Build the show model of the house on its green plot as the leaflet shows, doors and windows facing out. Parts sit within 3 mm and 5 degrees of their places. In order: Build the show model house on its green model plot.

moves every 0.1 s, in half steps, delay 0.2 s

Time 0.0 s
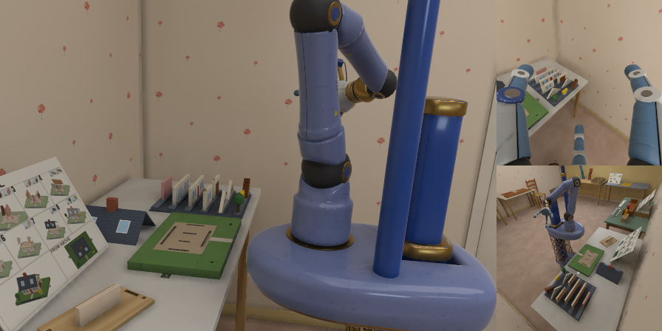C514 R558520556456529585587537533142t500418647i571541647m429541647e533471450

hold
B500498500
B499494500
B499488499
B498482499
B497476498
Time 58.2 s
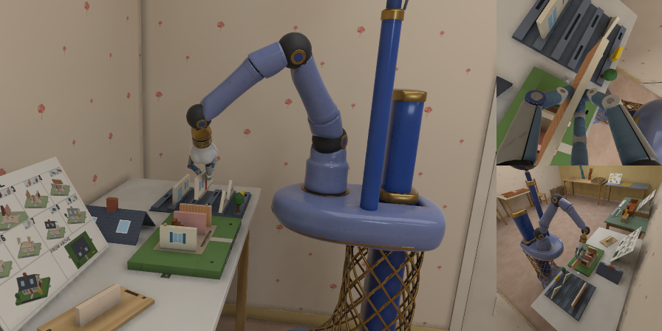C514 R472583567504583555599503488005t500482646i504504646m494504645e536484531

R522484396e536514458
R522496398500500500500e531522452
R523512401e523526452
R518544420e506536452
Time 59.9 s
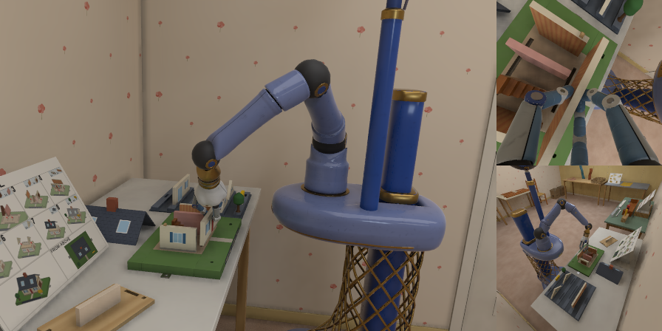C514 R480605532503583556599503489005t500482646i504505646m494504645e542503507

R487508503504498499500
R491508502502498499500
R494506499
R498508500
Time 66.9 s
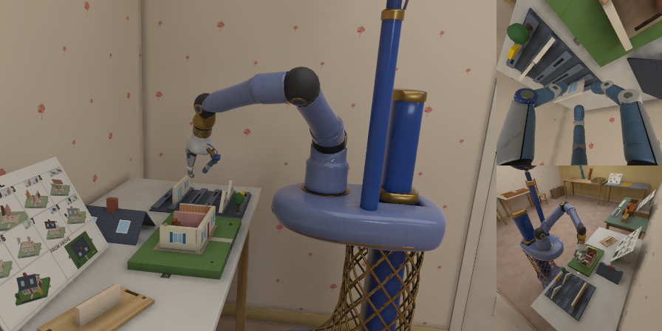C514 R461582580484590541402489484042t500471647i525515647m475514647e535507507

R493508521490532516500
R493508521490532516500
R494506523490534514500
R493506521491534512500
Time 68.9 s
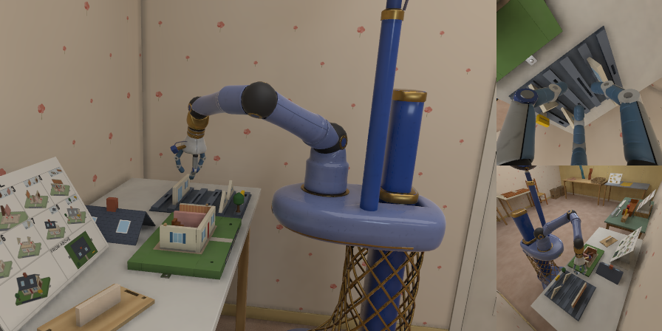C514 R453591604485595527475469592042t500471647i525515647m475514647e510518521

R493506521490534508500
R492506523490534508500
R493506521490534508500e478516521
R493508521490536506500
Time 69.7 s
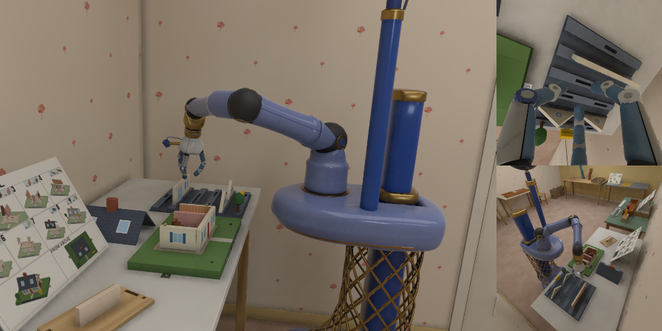C514 R450594612488597521526483595042t500471647i525515647m475514647e501523530

hold
R498502510496514501500e497484518
R493506519493530504500e490484530
R492506523491536504500e486496530
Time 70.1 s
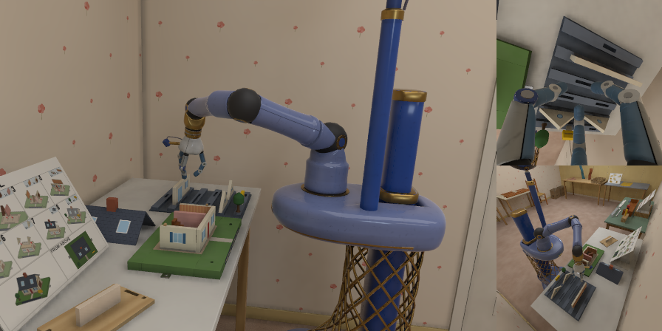C514 R450595613488597520532485594042t500471647i525515647m475514647e501522532

R493508521491536504500
R493508521491536504500
R492506523491536504500
R492506523491536504500
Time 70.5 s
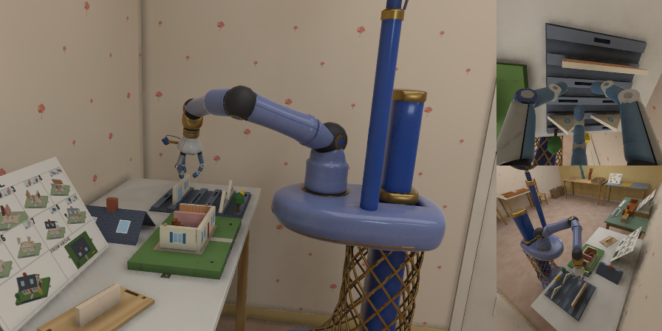C514 R448596618490598517556492582042t500471647i525515647m475514647e497522539

R493508521491536504500
R495508521491538502500
R494508523491538502500
R493508521491536502500
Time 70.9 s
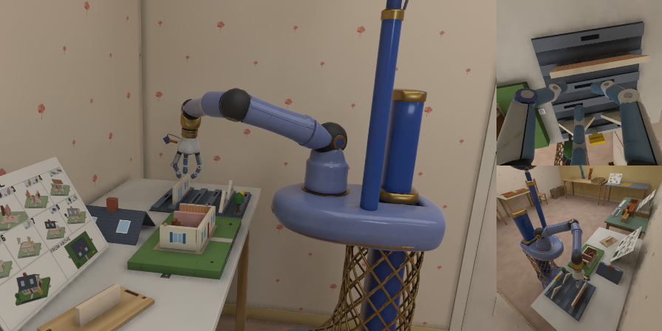C514 R447598622492599512577498563042t500471647i525515647m475514647e494525546

R493506521492536500500e492494537
R493506521492536500500e492494539
R492506523494536500500e491506535
R492508523494536499500
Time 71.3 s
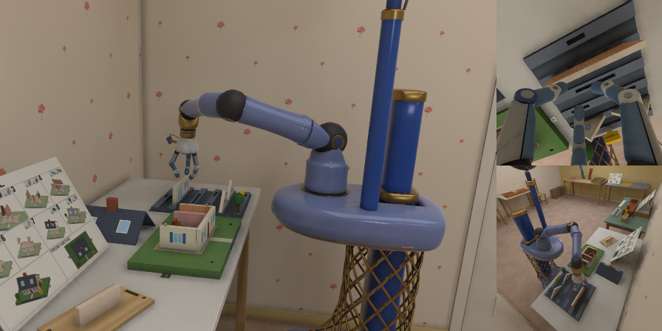C514 R445600627495600508592502540042t500471647i525515647m475514647e491525554

R493508521492536498500
R493508521492536498500
R493508521494536499500
R495508521494534499500
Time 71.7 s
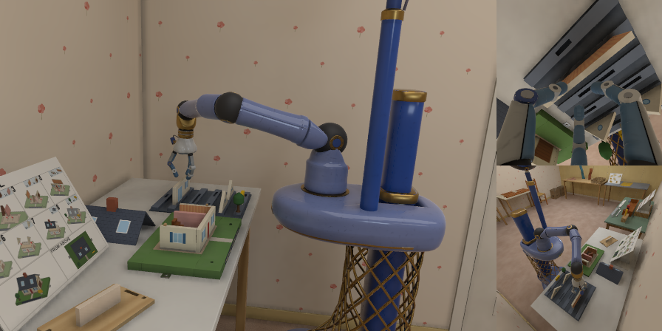C514 R444602631498600504599502513042t500471647i525515647m475514647e489529561

R495508519494530499500e489538526
R497512514496522499500e487560511
R499516506498514500500e489562503
R500510502e493536502
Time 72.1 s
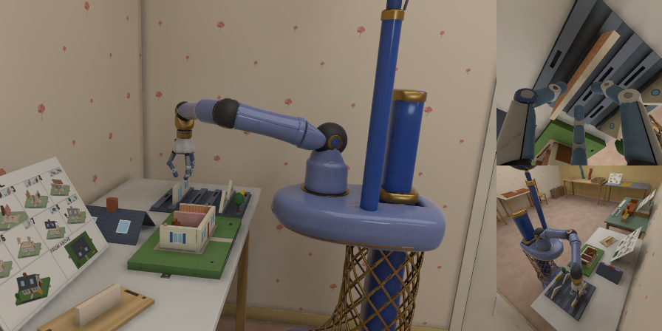C514 R443605635500600501599500489042t500471647i525515647m475514647e487537567

Re498512501
R500500500
hold
hold
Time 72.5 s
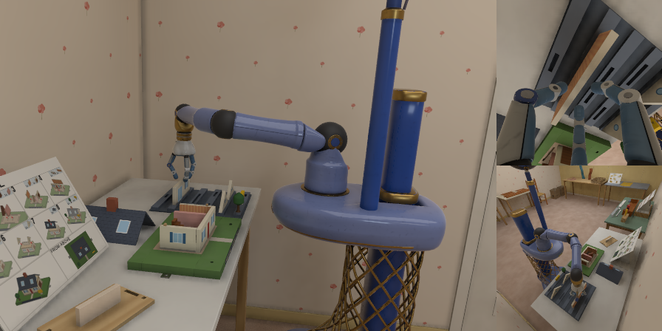C514 R442605635500600500599500488042t500471647i525515647m475514647e486541567

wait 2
R500508500500502498500t500503500i497498500m503499500
R499516498t500505500i495497500m505498500
R499520498e500500500
R500520498t500505500i495497500m505497500e500496500
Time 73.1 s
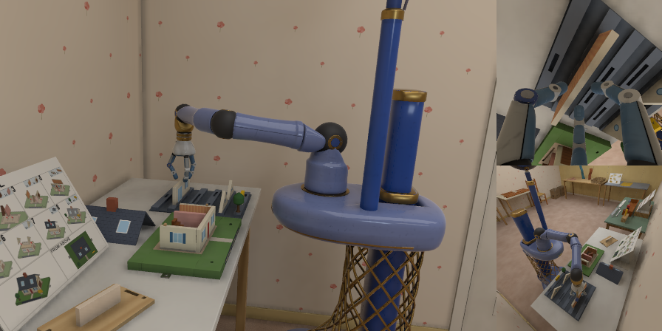C514 R442607635501600501599499487040t500472647i524514647m476514647e486542567

R502514500t500505500i495497500m505497500e500498500
R502510500t500505500i495497500e500500498
R500504500t500505500i495497500m505497500
R500502500t500505500i495497500m505497500
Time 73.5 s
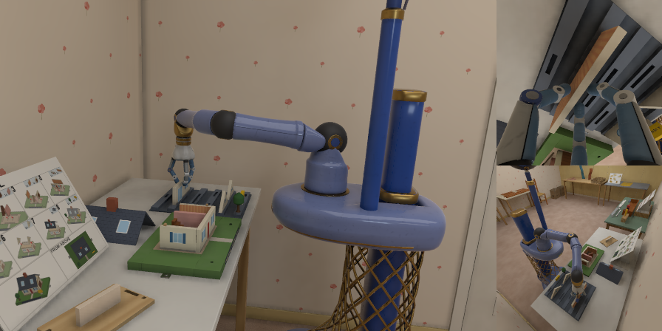C514 R442610635501600500599499487027t500479647i518511647m482511647e486542567

Rt500505500i495497500m505497500
Rt500501500i495497500m505497500
Rt500499499i494496499m501499499
Rt500499499i494496499
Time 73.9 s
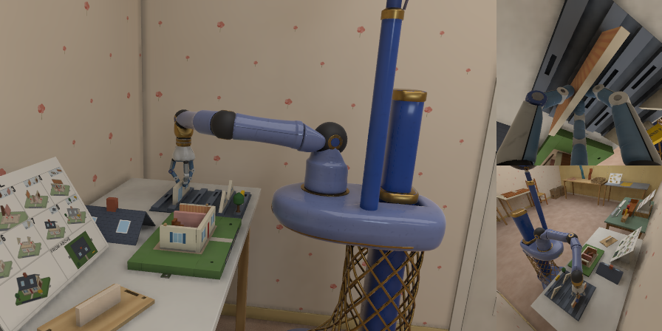C514 R442611635501600501599499487016t500483647i513508648m487508647e486542567

Ri494496499
Ri495496499m499500500
Ri498497499m501499500
Rt500509496i489492492m510494494
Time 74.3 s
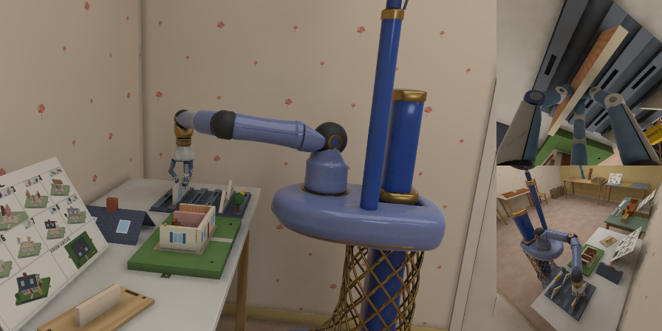C514 R442611635501600501599499487014t500481647i508506648m487508646e486542567

Rt500517492i481487485m520489488
R500496500t500522488i476484479m524486482
R500490500i479485482m520488485
R500478500
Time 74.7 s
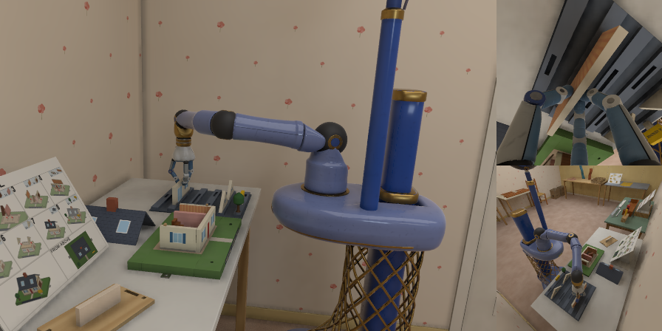C514 R442611635501600501599499487006t500482646i504505645m493505643e486542567

R499472496500496500500t500521489
R500472484500486500500e505468489
R501476471500474500500e510454478
R501480463500466500500
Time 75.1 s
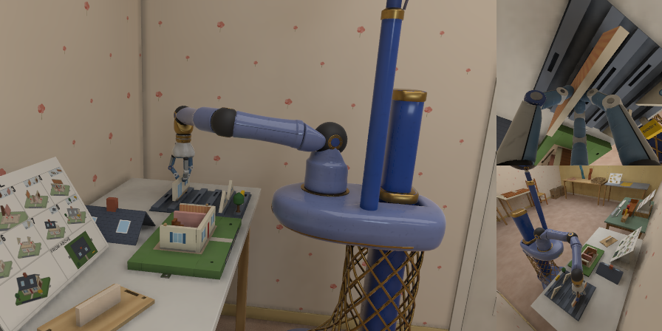C514 R442606634501600501600499492005t500483646i504505645m493505643e487538565

R500482461500464500500
R500482459500462500500i480484483
R500480459500462500500
R500482459500462500500
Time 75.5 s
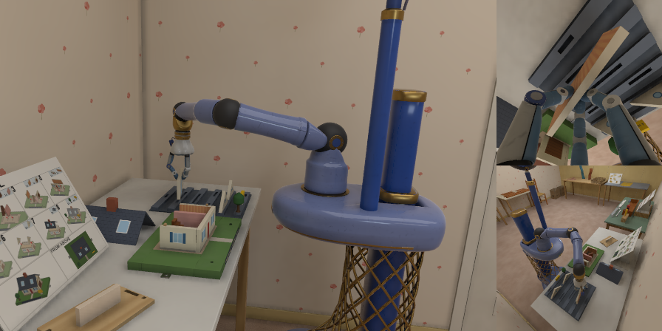C514 R442602625500600501598500519005t500483646i504505645m493505643e489531558

R500482459500462500500
R500482459500462500500
R500484461500462500500
R500484461500462500500
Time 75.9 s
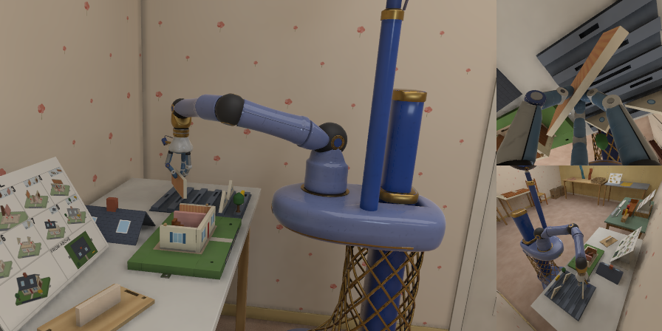C514 R442598616499600501589500546005t500483646i504505645m493505643e491527551

R500484459500462500500
R500484459498464500500i481484484
R500484459498464500500
R500484461500462500500
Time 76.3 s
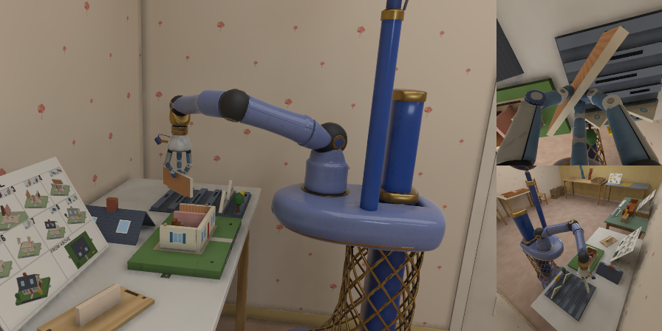C514 R442595607499600500572500569005t500483646i504505645m493505643e494524545

R500482459500462500500
R500484459498462500500
R500484459498462500500
R500484461500462500500
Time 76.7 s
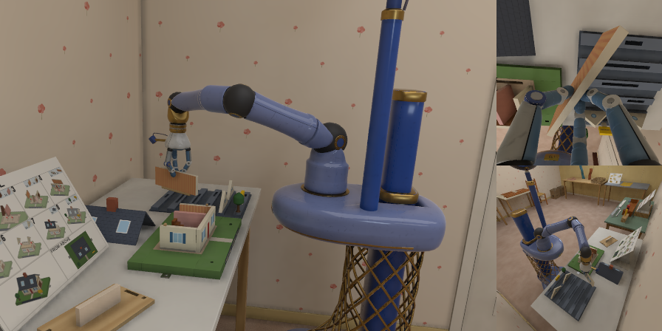C514 R442591598499600500549501587005t500483646i504505645m493505643e498520539

R500484459500462500500
R500484459498462500500t500521488i482483484
R500484459498462500500
R500484459498462500500
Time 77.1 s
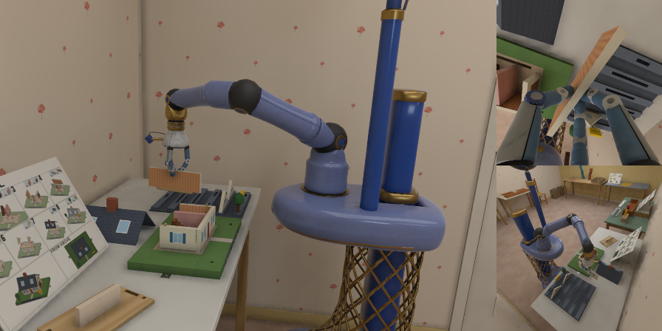C514 R442588589499600499522501598005t500483646i504505645m493505643e502516535

R500484461500464500500
R500484461500464500500
R500484459498462500500
R500486459498462500500
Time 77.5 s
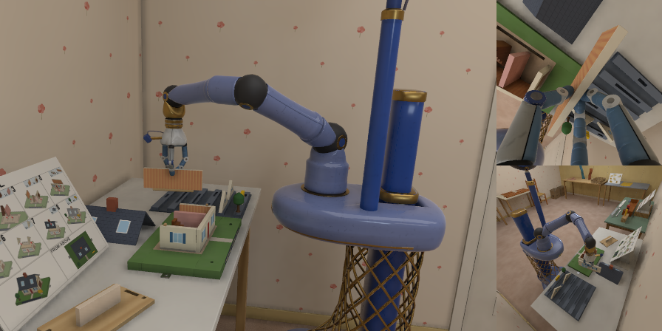C514 R442585580500600499494501600005t500483646i504505645m493505643e506513531

R500488459498462500500
R500488459498462500500
R500486461500462500500
R500488461500462500500t500520489i478485481
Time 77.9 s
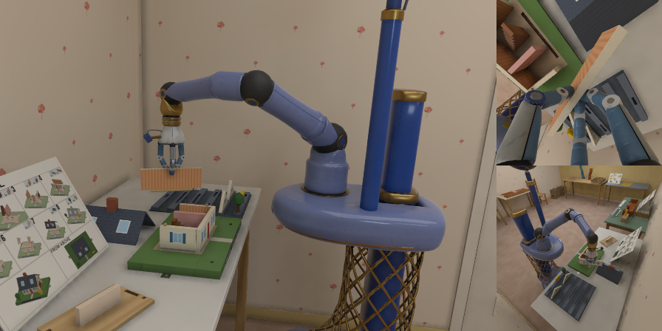C514 R442582571501600498465502594005t500483646i504505645m493505643e509510529

R500488459498464500500
R500490459498462500500
R500490459500462500500
R500492459500462500500
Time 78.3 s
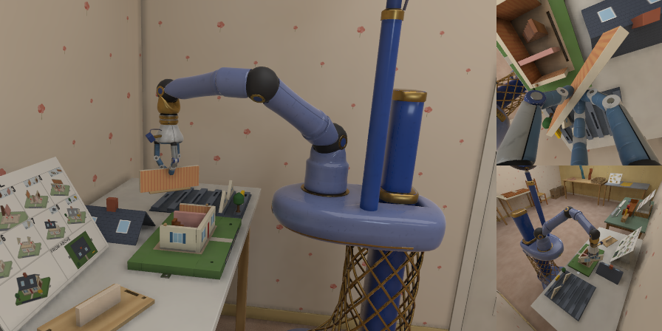C514 R442580562502600498440503580005t500483646i504505645m493505643e513507526

R500494459498462500500
R500494461498462500500
R500496461500462500500
R500500459500464500500
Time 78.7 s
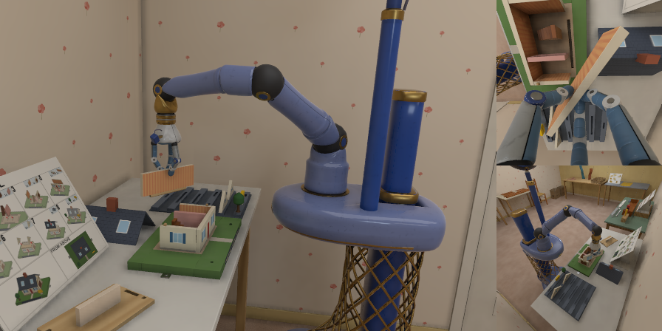C514 R442578553503600498420503559005t500483646i504505645m493505643e515506524

R500502459500464500500
R500506461500462500500
R500516461498462500500
R499538463498466500500
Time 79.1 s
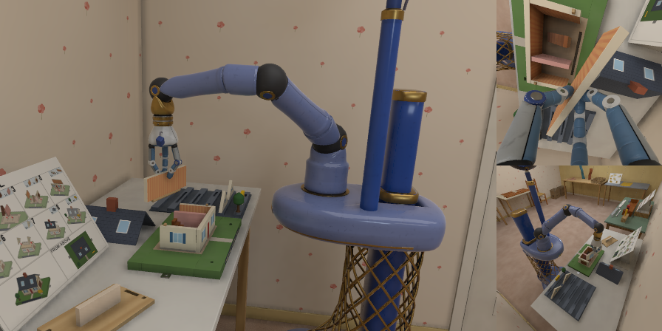C514 R442579544503600499406503534005t500483646i504505645m493505643e517506522

R500562469500472500500
R501578482500482500500
R501580494
R500568500
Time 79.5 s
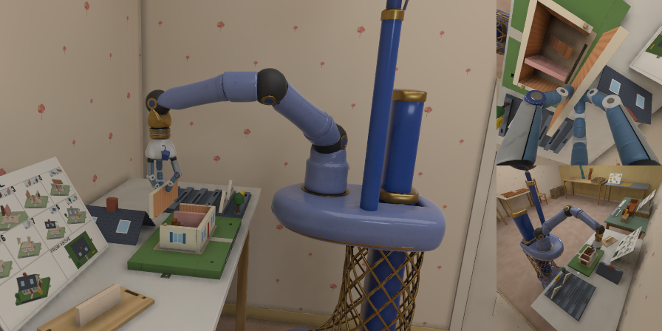C514 R441592538504600500401504514005t500483646i504505645m493505643e516511519

R500548500
R502526500
hold
hold
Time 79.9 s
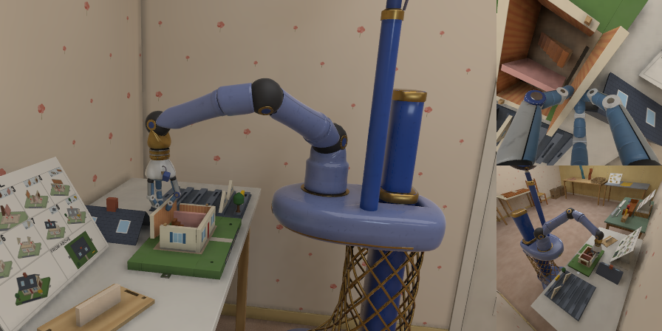C514 R442603538504600499401504513005t500483646i504505645m493505643e514515518

hold
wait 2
R506502500500500502500
R512506501497498503500
R515506500495496503500
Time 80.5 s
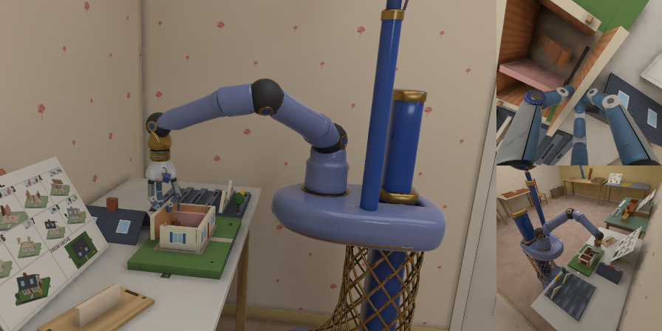C514 R442603538504600499401504514005t500483646i504505645m493505643e515515517

R513506499
R511506499
R506506500500500502500
R502508500
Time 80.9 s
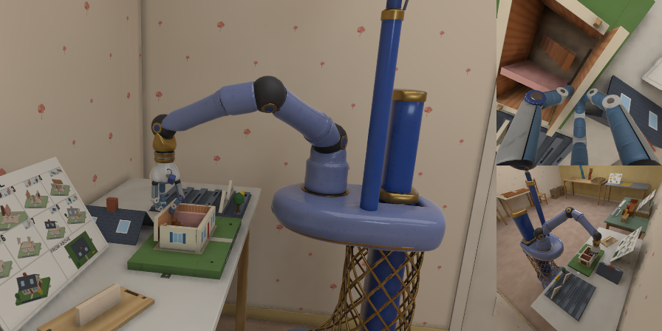C514 R444605538502600497401502512005t500483646i504505645m493505643e516513517

R500508500
R500506502
R501506504
R501506502502500499500
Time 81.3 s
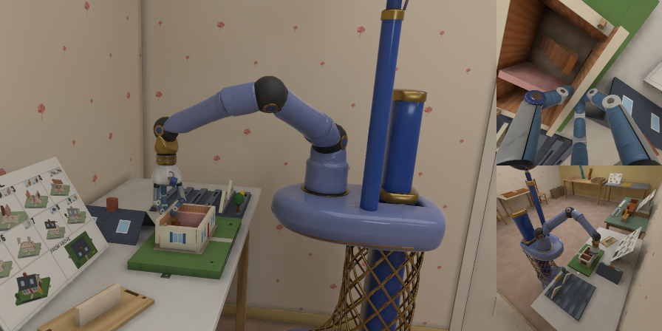C514 R445607538501600497401501512005t500483646i504505645m493505643e516514517

R499508498504500499500
R499508496506500500500
R499506496506500500500
hold
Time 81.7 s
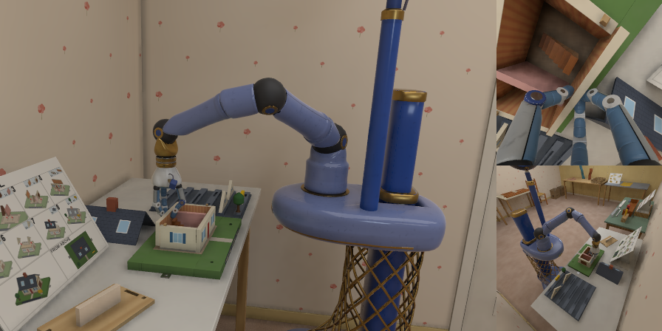C514 R445608538502600499401502512005t500483646i504505645m493505643e516516515

R500502498
hold
hold
Rt500516493i483488487m515491490
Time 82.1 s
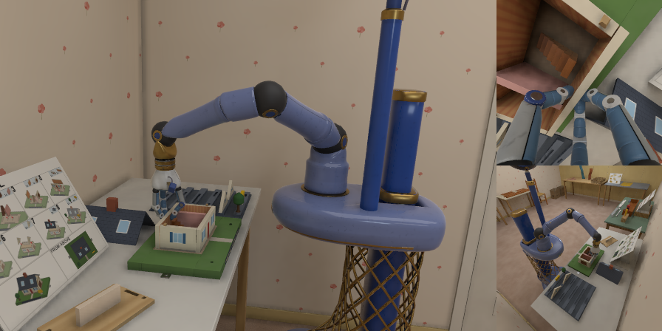C514 R445609537502600501401502512006t500482646i504505645m493505643e516517515

R500498500t500505498i494496496m505497497
Rt500499500i501500500m499500500
R500498500t500499500i501501500m499501500
Rt500499500i501501500m499501500
Rt500499499i502501499m499501499
Rt500495499i506503499m494503500
Rt500492500i514506501m491504502
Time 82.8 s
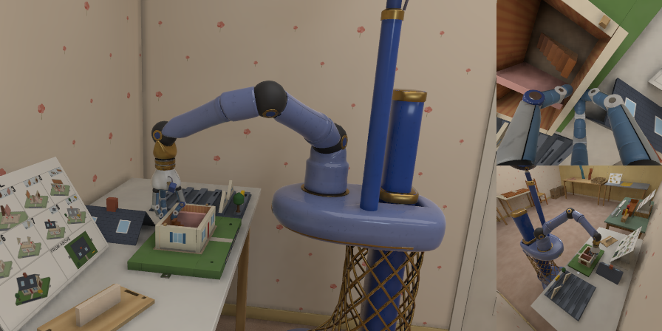C514 R445609537502600501401502512011t500480646i506507646m491507644e517516515

Ri514505501m490504502
Rt500499500i509503501m494503502
Rt500496500i508504500m492504501
Rt500497500i506503500m493504501
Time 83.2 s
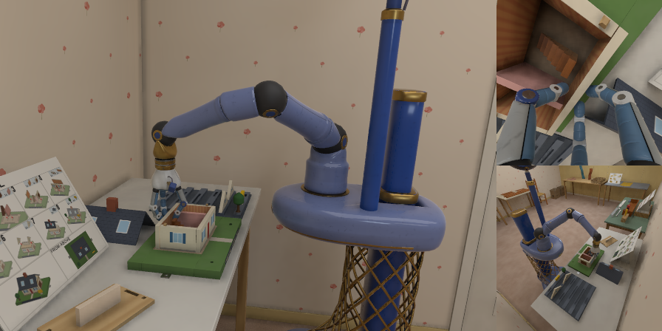C514 R445609537502600501401502512031t500473646i519511646m482511645e517516515

Rt500498501
Ri503501501
R500488500t500501500
R500472500
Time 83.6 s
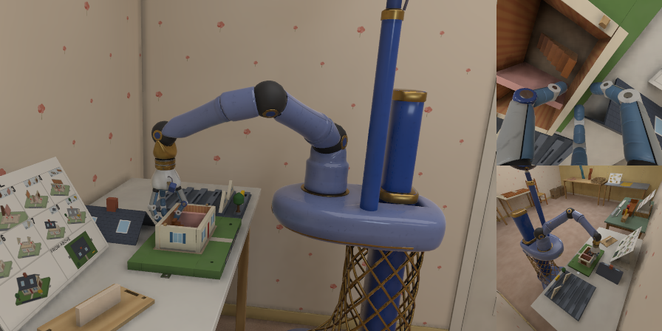C514 R445609537502600501401502512041t500471647i524514646m476514646e517516515

R499452489495500503500
R496436474490502508500
R494438453484506513500
R490454427477510517500
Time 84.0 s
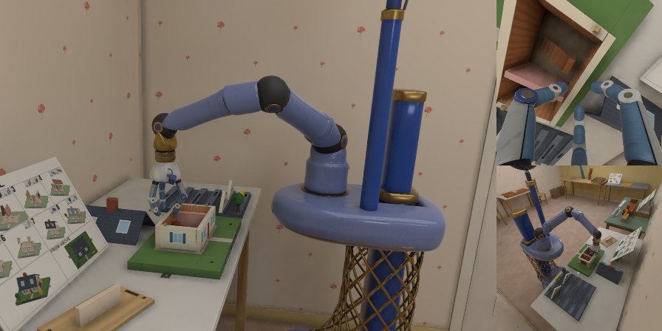C514 R444599534499600498401499512042t500471646i525515647m475515646e520511515

R486474412472512520500
R484488403470512521500
R483500399470510519500
R483508399471510517500
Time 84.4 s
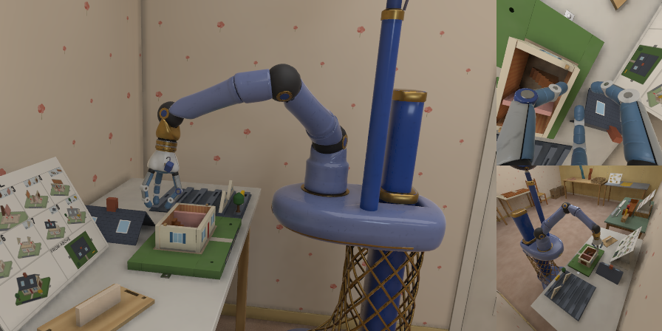C514 R441593516484597479403489521042t500471646i525514647m475515646e526505514

R483516397471512515500
R483520397472512511500
R483522397473510508500
R481522396475510508500e499542471
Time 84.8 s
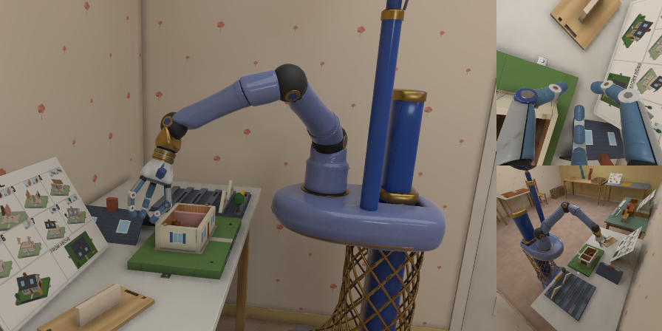C514 R437595493472588462407484532042t500471646i525514647m475515646e529507511

R481524398476510504500e498550468
R481526396479508503500
R481526396480508499500
R481526396480508497500
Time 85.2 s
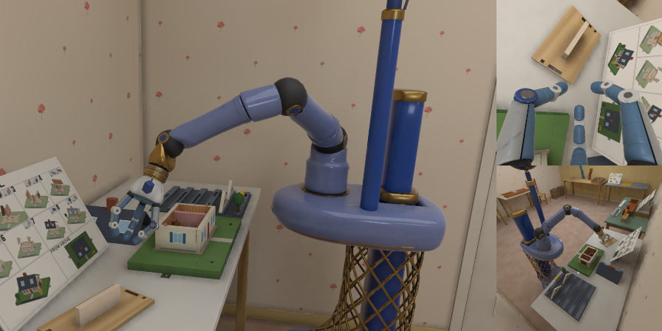C514 R432600470467580450410488541042t500471646i525514647m475515646e528516506

R482524402483506496500
R482522411485504494500
R487524431489504493500
R491524454493504496500
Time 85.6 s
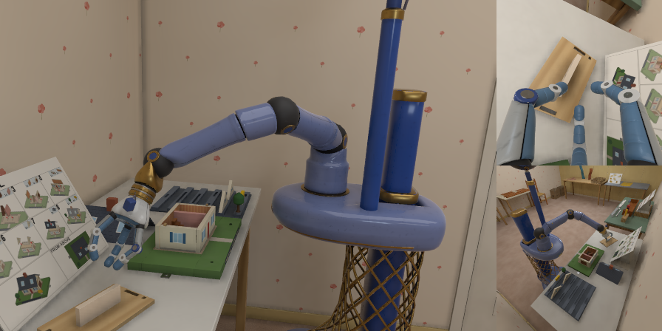C514 R428605448468575443411497546042t500471646i525514647m475515646e522529504

R496518476
hold
R498502500
hold
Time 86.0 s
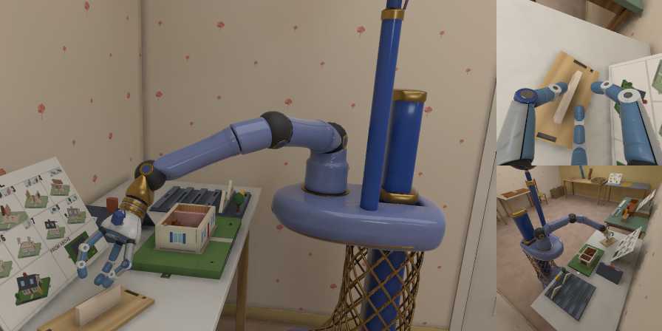C514 R427609441468574441412500548042t500471646i525514647m475515646e520535504

hold
R502502500i499499500
R502510500t500504500i495497500m504497500
R504520501
R502528500t500504500i495497500
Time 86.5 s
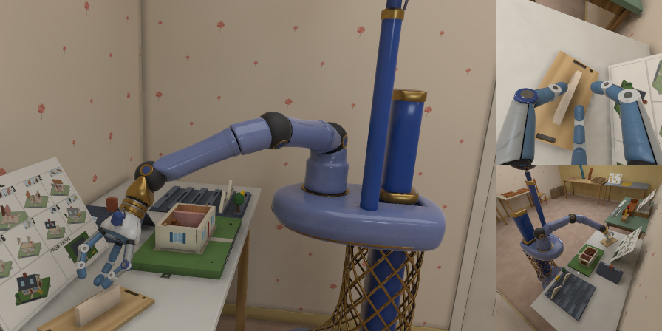C514 R427609441468574441412500548041t500471646i525514647m475515646e520536504

R502534500t500504500i495497499m504498500
R500534500t500504500i495497500m504498500
R500534500t500504500i495497500m504498500
R500526500t500504500i496498500m504498500
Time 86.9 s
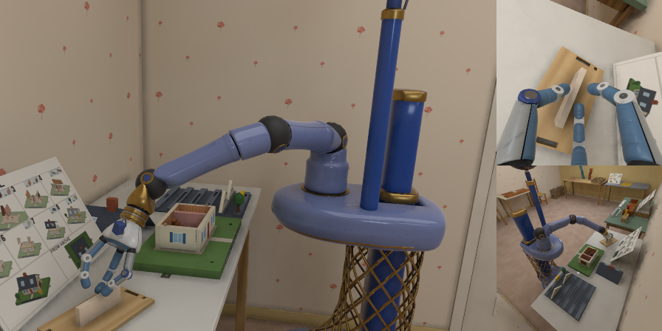C514 R428616442468574441412500548030t500477646i519511647m480511647e519540504

R500518500t500504500i495497500m504498500
Rt500504500i495497500m504498500
R500502502t500505500i495497500m504497500
Rt500499500i495497500m504497500
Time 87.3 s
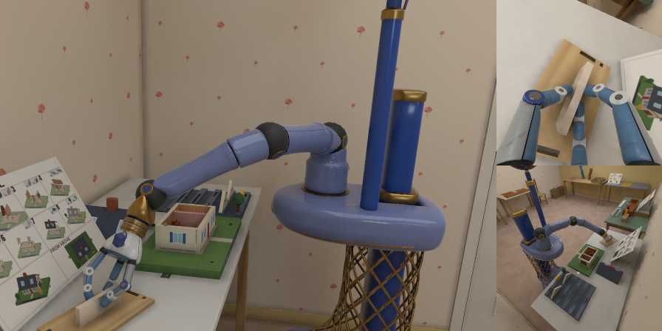C514 R428621441468574441412500547019t500481646i514508647m484509647e518542504

Ri494496499m504497500
Ri494496499m505497500
Ri494496499m500500499
Rt500506498i494495496m506497497
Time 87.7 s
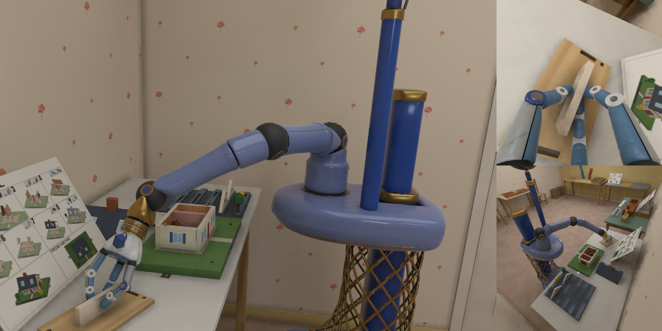C514 R428621442468574441412500548013t500480647i508506648m489506647e518542504

Rt500515494i485490489m515491490
R500496500t500522489i477485480m523487483
R500480500t500522488i477485480m522486482
R501462502t500522488m522487483
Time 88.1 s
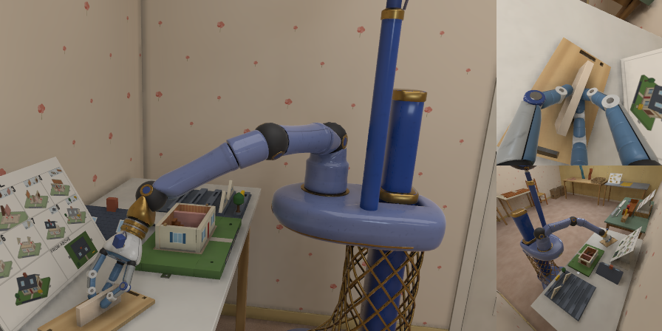C514 R428621441468574441412500547006t500482647i505505646m493505645e518542504

R505442512500498500500
R511430523
R517428546500494498500
R524432568500492498500
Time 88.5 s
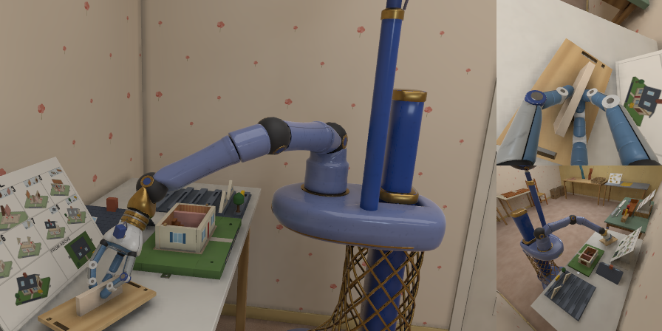C514 R428612443468574441412500547005t500482646i504505645m493505644e521533503

R526442583500490500500e525434508
R529454588500490500500
R529464594500488498500
R531468597500488498500
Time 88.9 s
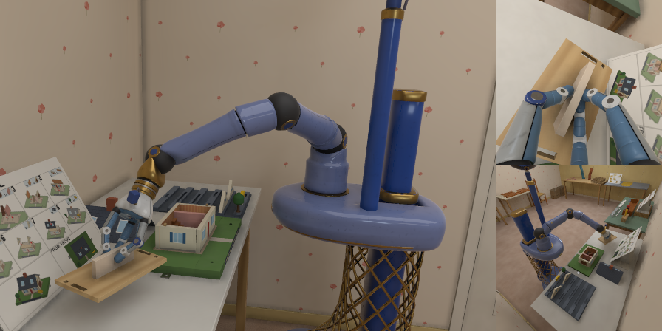C514 R433599458471574439409499542005t500483646i504505645m493505644e526518506

R530474599502488499500
R533478597502488499500
R532482599500488498500
R532484601500488498500
